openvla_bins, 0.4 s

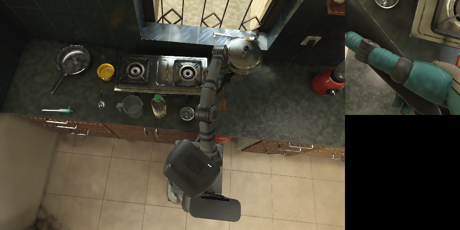R 321 -181 1198, 72 64 28, -35 -2 94, 5, tips 98 14 53, 17 33 93, 4 32 89. Base. Camera 1402, 1 -30 -95

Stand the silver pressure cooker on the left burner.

128 128 128 128 128 128 0 128 128 128 128 128 128 128 128 128 128 224 128
